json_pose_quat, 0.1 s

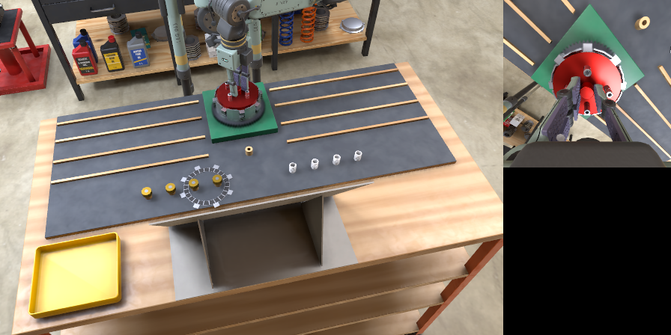R 535 6 119, 0 0 -100, 71 -70 0, 22. Base. Camera 1438 -110 926, -60 10 -79, 20 98 -3
{"arm": {"position": [0.535, 0.006, 0.119], "rotation": [0.002, -0.923, -0.385, -0.001], "gripper": 0.022}, "base": [0.000, 0.000, 0.000]}

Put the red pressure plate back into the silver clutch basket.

{"arm": {"gripper": 0.036}}
